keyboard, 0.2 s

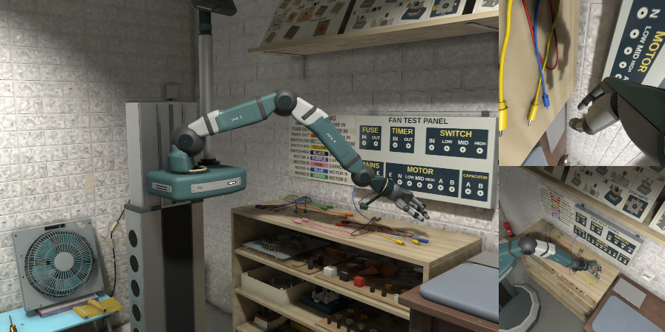R 565 370 1432, 57 59 -57, 71 0 71, 12, tips 15 28 125, 15 66 126, 7 44 74. Base. Camera 457, 0 14 99, 100 1 0

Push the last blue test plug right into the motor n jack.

> a2 f28 w6 x1
